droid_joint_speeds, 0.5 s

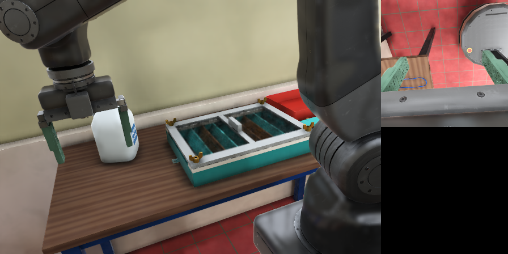R joints -72 23 87 0 69 72, 256 403 299, 0 0 -100, 0 -100 0, 110. Torso joints 448. Base. Camera -200 354 533, 86 -25 -45, -33 -94 -9

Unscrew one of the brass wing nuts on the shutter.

[-0.01, 0.00, 0.00, 0.00, 0.00, 0.01, 0.00, 0.000, 0.175, -0.114, 0.000]
